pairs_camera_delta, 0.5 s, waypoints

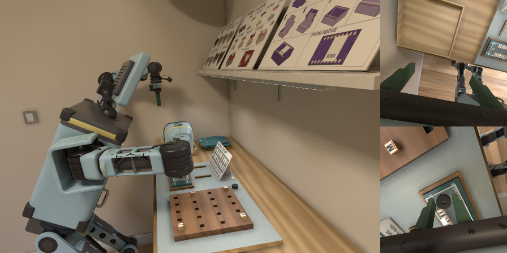R -44 217 1102, 7 97 24, -99 4 13, 34. L -191 -144 1482, 8 97 24, 16 23 -96, 110. Base. Camera 554, -8 -97 -24

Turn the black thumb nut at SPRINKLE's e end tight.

R: position x=+0 y=+0 z=+0 rotation rx=-0.1 ry=+0.1 rz=+0.0 grip=-12 | L: position x=+0 y=+0 z=+0 | base forward=+0 left=+0 turn_left=+0.0
